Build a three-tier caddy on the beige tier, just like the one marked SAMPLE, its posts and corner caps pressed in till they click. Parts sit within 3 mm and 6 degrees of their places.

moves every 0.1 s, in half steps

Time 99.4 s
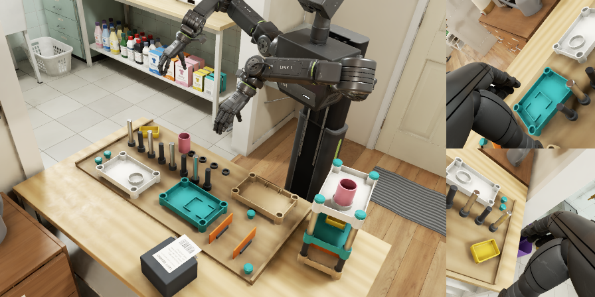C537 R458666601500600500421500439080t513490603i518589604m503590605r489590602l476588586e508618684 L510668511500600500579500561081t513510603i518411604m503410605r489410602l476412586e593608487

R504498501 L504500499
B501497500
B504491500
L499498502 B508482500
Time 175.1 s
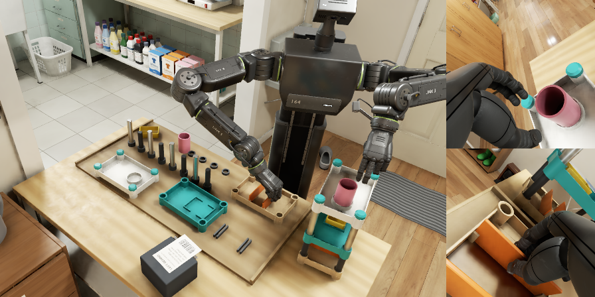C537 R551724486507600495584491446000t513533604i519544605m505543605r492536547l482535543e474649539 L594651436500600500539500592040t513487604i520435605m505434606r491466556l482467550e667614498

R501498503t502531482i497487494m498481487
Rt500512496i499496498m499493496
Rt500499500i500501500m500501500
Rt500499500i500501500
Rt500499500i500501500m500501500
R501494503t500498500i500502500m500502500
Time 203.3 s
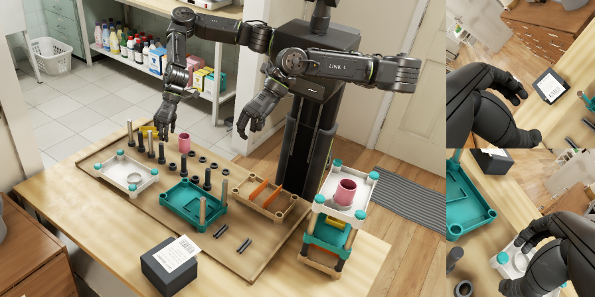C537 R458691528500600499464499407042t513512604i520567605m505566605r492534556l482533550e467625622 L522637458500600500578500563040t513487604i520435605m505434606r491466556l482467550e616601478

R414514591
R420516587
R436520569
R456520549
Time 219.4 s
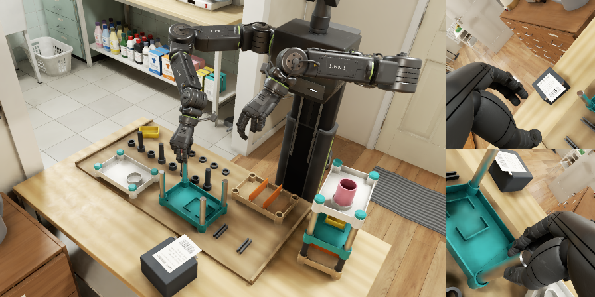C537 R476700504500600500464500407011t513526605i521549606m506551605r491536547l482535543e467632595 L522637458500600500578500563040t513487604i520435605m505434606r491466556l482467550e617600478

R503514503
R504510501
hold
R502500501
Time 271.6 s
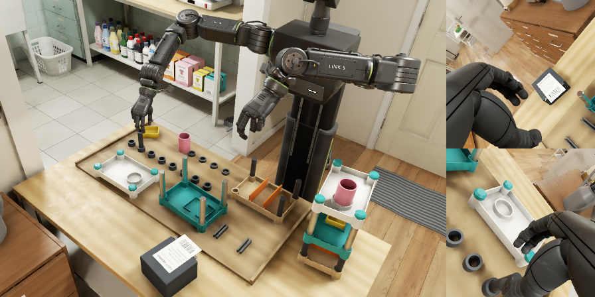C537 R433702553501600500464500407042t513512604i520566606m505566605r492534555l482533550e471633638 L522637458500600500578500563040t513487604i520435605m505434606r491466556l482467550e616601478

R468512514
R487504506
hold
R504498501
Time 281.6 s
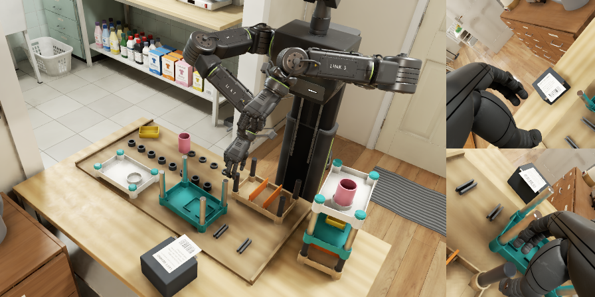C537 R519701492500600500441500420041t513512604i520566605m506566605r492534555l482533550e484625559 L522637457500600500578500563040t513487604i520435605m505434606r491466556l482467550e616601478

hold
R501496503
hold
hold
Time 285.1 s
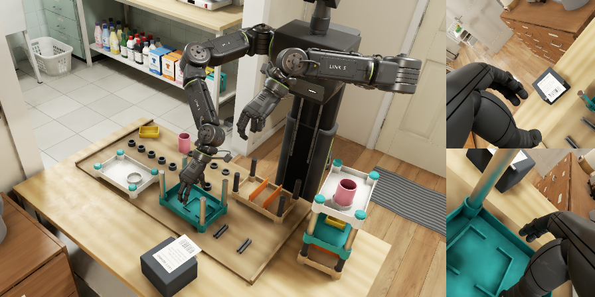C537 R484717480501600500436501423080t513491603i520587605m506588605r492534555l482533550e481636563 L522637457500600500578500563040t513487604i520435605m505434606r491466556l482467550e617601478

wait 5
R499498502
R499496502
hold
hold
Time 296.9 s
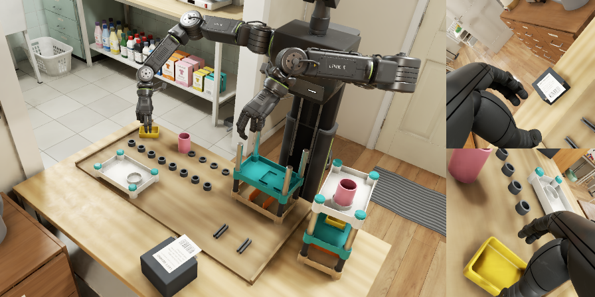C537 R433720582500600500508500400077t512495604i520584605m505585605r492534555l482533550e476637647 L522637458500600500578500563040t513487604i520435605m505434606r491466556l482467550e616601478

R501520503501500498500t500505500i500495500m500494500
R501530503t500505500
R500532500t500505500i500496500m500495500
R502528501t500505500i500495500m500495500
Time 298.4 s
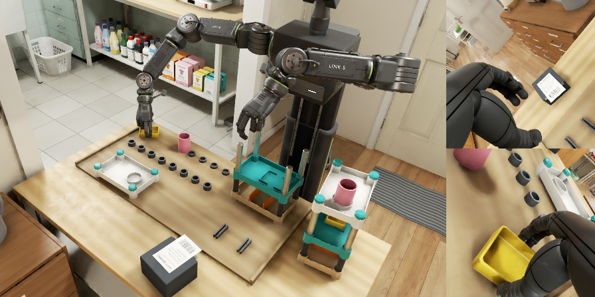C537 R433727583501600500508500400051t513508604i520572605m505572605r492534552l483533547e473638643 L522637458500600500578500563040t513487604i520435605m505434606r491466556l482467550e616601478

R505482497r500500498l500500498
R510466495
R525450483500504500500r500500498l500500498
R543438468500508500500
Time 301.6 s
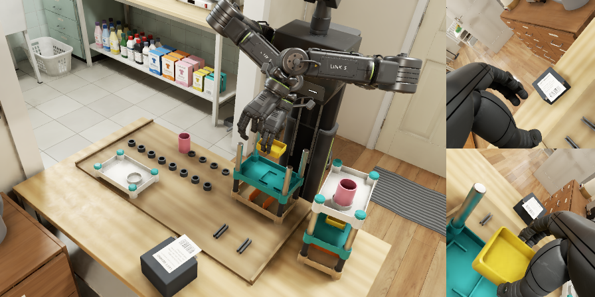C537 R546674490499600501442500419051t512507604i520572605m505572605r492535547l482535543e504596554 L523637457500600500578500563040t513487604i520435605m505434606r491466556l482467550e616601478

R548606465498506499500e521624427
R532610479498504499500e500644443
R516596491e488628466
R507574498e489602482
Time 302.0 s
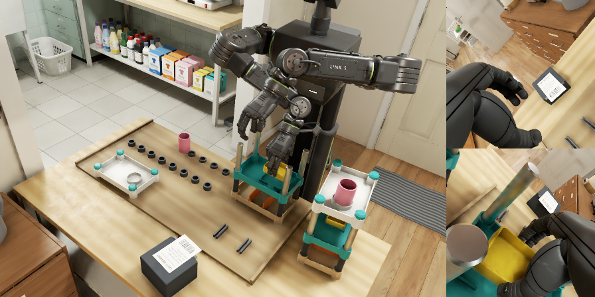C537 R551692485499600500440500420051t512507604i520572605m505572605r492535547l482535543e507617543 L522637457500600500578500563040t513487604i520435605m505434606r491466556l482467550e616601478

R501544503e489562494
R501520504
hold
hold
hold
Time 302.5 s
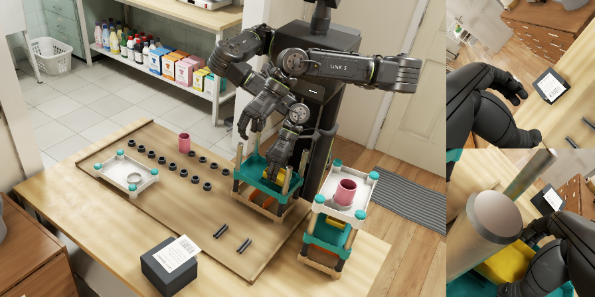C537 R552696486499600500440500420051t512507604i520571605m505572605r492535547l482535543e506625542 L523637457500600500578500563040t513487604i520435605m505434606r491466556l482467550e617601478

hold
hold
R498498506
R496498507500502500500
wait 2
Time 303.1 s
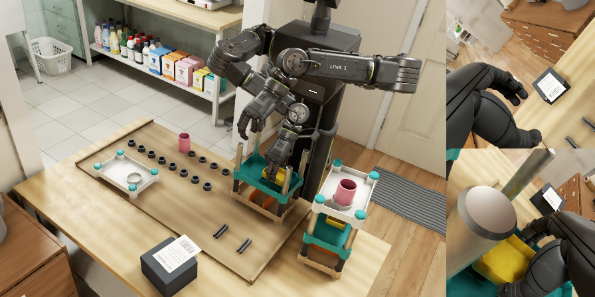C537 R551696486500600500439500421051t512507604i520571605m505572605r492535547l482535543e505625542 L523637457500600500578500563040t513487604i520435605m505434606r491466556l482467550e616601478

Rt500512499i501494499r499501500l500501500
hold
hold
R499500502498500512500e520492490
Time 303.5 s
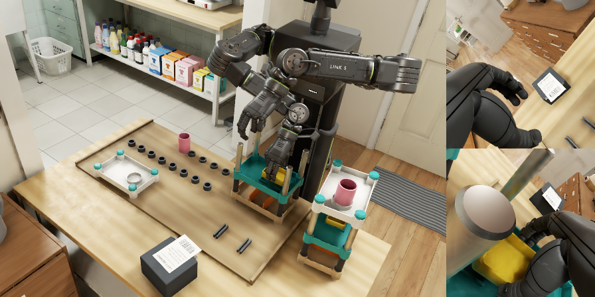C537 R551696486500600500439500421051t512507604i521571605m506571605r491536547l482536543e505625542 L523637457500600500578500563040t513487604i520435605m505434606r491466556l482467550e616601478

R501504503497502520500e544474481
R501508503497502520500
R501512503499502515500
R503510503500500506500e517498493
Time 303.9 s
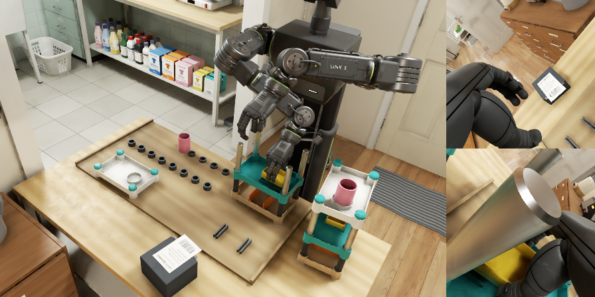C537 R551698486489599499439492421051t512507604i521571605m506571605r491536547l481536543e512621540 L523637457500600500578500563040t513487604i520435605m505434606r491466556l482467550e616601478

R505506504
R507500504
R507498504
R505500504500500494500
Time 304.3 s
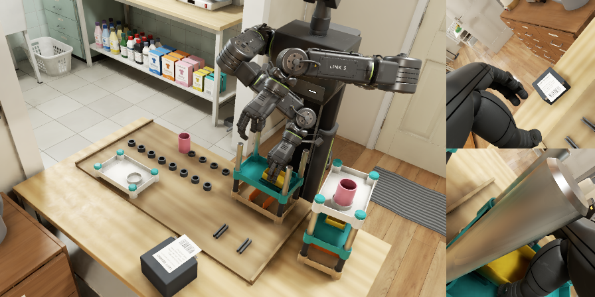C537 R552699486488599499439492421051t512507604i521571605m506572605r491536547l481536543e513621539 L522637457500600500578500563040t513487604i520435605m505434606r491466556l482467550e616601478

R501504503501500490500
R497506503501500485500e469522511
R495508503501500484500t502512499i499494500m499493499
R493510502503500486500e466536512
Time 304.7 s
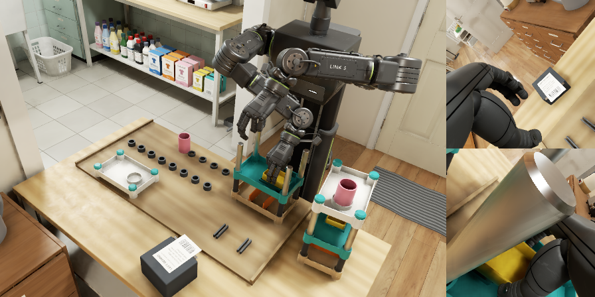C537 R552700486495600500439497421051t512507604i521572605m505572605r491536547l481536543e509624540 L522637457500600500578500563040t513487604i520435605m505434606r491466556l482467550e616601478

R493510502501500490500e473532510
Re483522507
hold
hold
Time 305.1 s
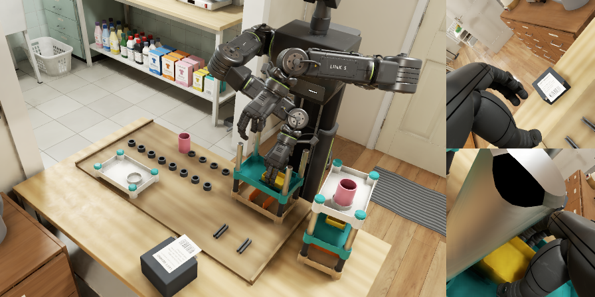C537 R551701486500600500439500421051t513507604i520572605m505571605r491536547l481536543e506628542 L523637457500600500578500563040t513487604i520435605m505434606r491466556l482467550e617601478

hold
Rt500509500i500495501m500495500e495508503 L515488501
R499498502t500503500i500498500m500498500 L533478496
Rt500499500i500501500m500501500e492512504 L567474489
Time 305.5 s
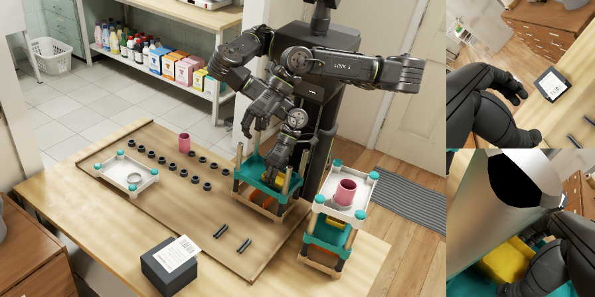C537 R551701486500600500439500421053t513506604i520572605m505572605r491536547l481536543e506628542 L526635457500600500578500563040t513487604i520435605m505434606r491466556l482467550e619601478

R501494503t500499500 L595478481
R501476503t500499500i500502500m500502500 L615486478e603508495
R499450504t500498500i500503500m500503500e496464505 L627492475
R490418505500502500500t500495500i500506500m500506500r500499501l500499501e498420512 L628500476
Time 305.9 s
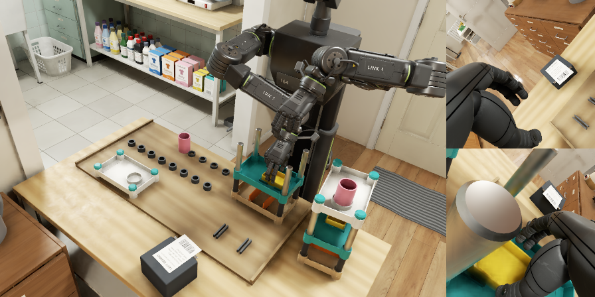C537 R551696486500600500438500421058t513504604i520575605m505575605r491536547l481536543e505627542 L546633452499600500578501563040t513487604i520435605m505434606r491466556l482467550e636602477

R478396508500506500500t500490500i500510500m500511500r500500503l500500502e503384522 L628506476
R458386511500512500500t500491500m500508500r500499504l500499503e504364537 L627510475
R438390515500518500500m500505500l501498505e506364551 L627514475
R416408518500526500500r501498504e503376560 L625520475
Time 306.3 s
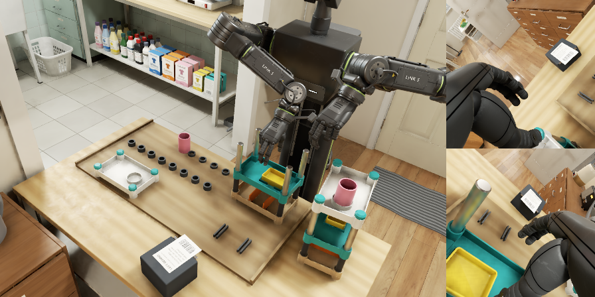C537 R543677488500600500433500426077t513494604i520584605m505584605r491535551l482534547e505605548 L569635447499600500578501563040t513487604i520435605m505434606r491466556l482467550e656609480

R397426522500532500500r500499504l500500502e493404563 L617524478
R382450524500536500500r500499503l500500501e474442559 L592526483
R373468525500538500500l500500501e459476552 L563526489
R369488525502540501500r500500501e452496543 L532518494
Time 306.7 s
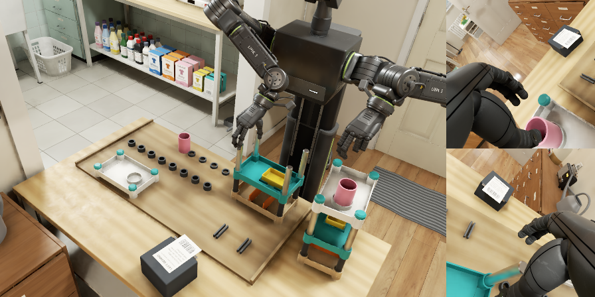C537 R523668491500600500418500442077t513494604i520584605m505584605r491534555l482533549e501592559 L585640444499600500578501563040t513487604i520435605m505434606r491466556l482467550e669617485

R368502527502540501500e456504536
R370514528502540501500e471496530
R375520527499540502500e476500526
R377526528499538502500e475510519 L503498505
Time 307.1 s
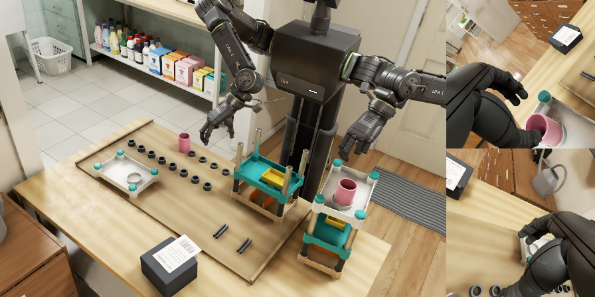C537 R500671495501600500407501464077t513494604i520584605m505584605r491534555l482533549e495592565 L585640443500600500578500563040t513487604i520435605m505434606r491466556l482467550e671618485

R377532526499538502500
R377540526499536502500
R377546526499536502500
R379550527499536502500
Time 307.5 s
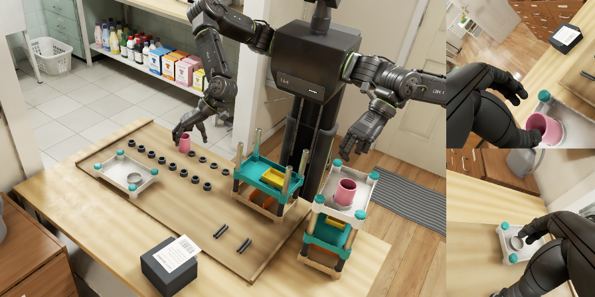C537 R478678499500600500401500486077t513494604i520584605m505584605r491534555l482533549e488597569 L585640443500600500578500563040t513487604i520435605m505434606r491466556l482467550e671618485

R382554525499536502500
R386558525499536502500
R389562524499536502500
R391566522499534502500
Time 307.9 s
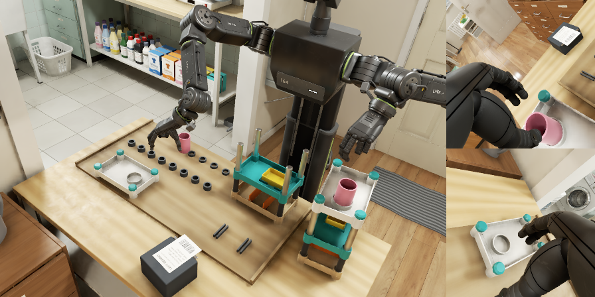C537 R458689503500600500400500508077t513494604i520584605m505584605r491534555l482533549e482607569 L586640443500600500578500563040t513487604i520435605m505434606r491466556l482467550e671618485

R393572523499532502500e478584490
R397578522499530502500e483592488
R402582522499530502500e489604484
R413588519499526502500e499608478
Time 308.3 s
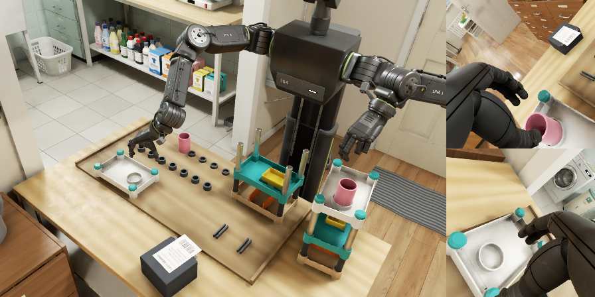C537 R439702507500600501404500527077t513494604i520584605m505584605r491534555l482533549e479622567 L585640443500600500578500563040t513487604i520435605m505434606r491466556l482467550e671618485

R427592517499522502500e511614474 Le496496499
R449584512499516502500e517602474
R472568507499510502500e520582477
R490540505
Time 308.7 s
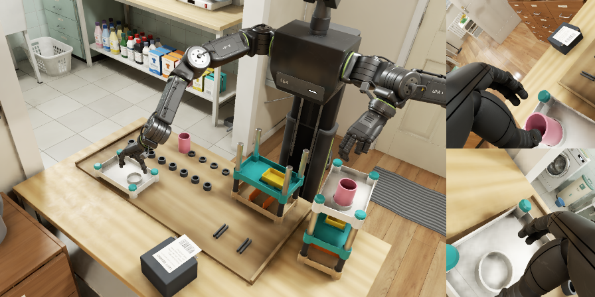C537 R430717508500600501407500536077t513494604i520584605m505584605r491534555l482533549e481639564 L585640443500600500578500563040t513487604i520435605m505434606r491466556l482467550e671618485

hold
R501504503
hold
hold
hold
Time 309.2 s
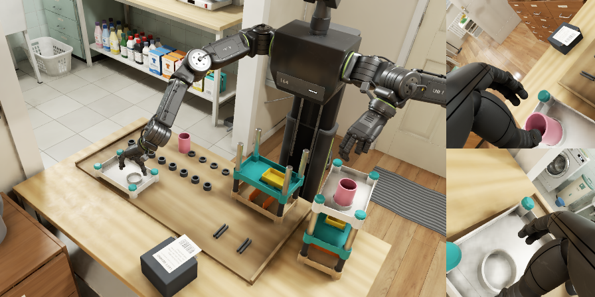C537 R430718508500600501407499536077t513494604i520584605m505584605r491534555l482533549e481641563 L585640443500600500578500563040t513487604i520435605m505434606r491466556l482467550e671618485

hold
L499498504
R503498503 L496498505
hold
L499498504
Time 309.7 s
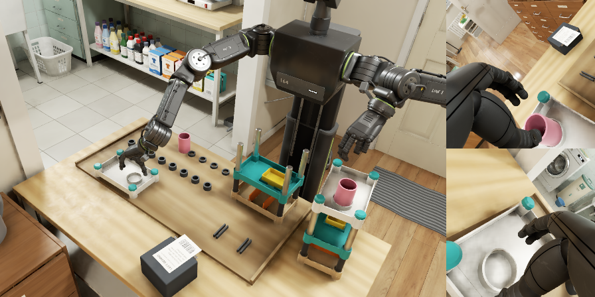C537 R430718508500600501407499536077t513494604i520584605m505584605r491534555l482533549e481641563 L585640444500600500578500563040t513487604i520435605m505434606r491466556l482467550e670618485

hold
hold
R501510503498500499500t500506500i500494500m500495500
R501522503
R501534503t500505500i500495500m500495500
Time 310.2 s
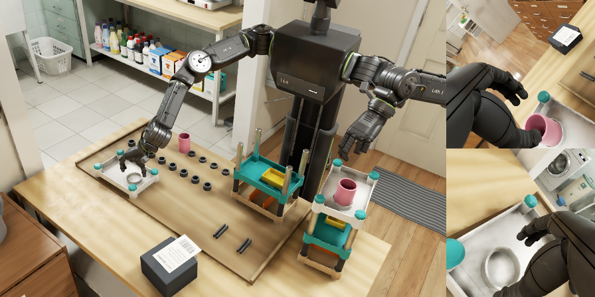C537 R430720508500600500407500536067t513500604i520578605m505580605r491534555l482533549e482643563 L585640444500600500578500563040t513487604i520435605m505434606r491466556l482467550e671618485

R501538503t500505500i500495500m500495500
R501534503t500505500i500494500m500495500
R501526503t500505500i500494500m500495500
R501514504t500505500i500495500m500495500
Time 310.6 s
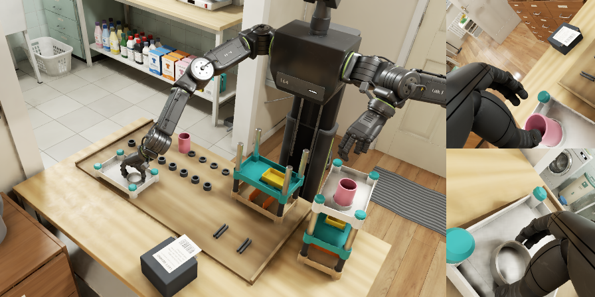C537 R430726508500600500407500536055t513505604i520572605m505574605r491534555l482533549e484648561 L585640443500600500578500563040t513487604i520435605m505434606r491466556l482467550e671618485

Rt500505500i500495500m500495500
Rt500505500i500499500m500495500
Ri499497500m500498500
Rt500516499i499492500m500493499r500500498l501500499
Rt501528496i499486499m500488498l501500498
Rt502531494i499485498m500486497r500500497
Rt502531493i499483498m500484497l501500498
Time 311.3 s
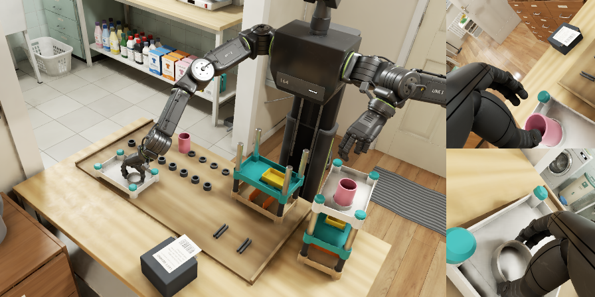C537 R430727508500600500407500536049t513509605i520570605m505571605r492534553l482533548e485649561 L585640443500600500578500563040t513487604i520435605m505434606r491466556l482467550e671618485

Rr500500498l500500498
Rr500500498
Rm500484496r500500498l500500498
hold
Rr500500498l500501498
R501490503
R501472503
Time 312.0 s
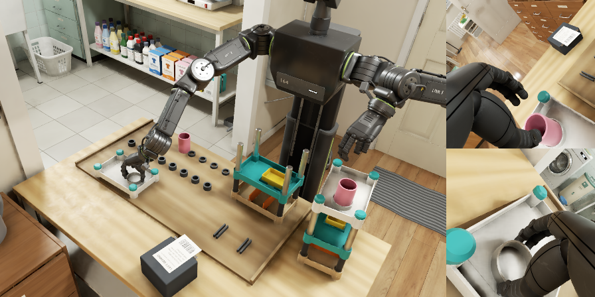C537 R430726508500600500407500536048t513509605i521569605m505570605r492534549l482534544e485649561 L585640443500600500578500563040t513487604i520435605m505434606r491466556l482467550e671618485

R503446503500498500500r500501499l500501499
R509422503500494500500
R520410503500486500500
R531410502500476500500
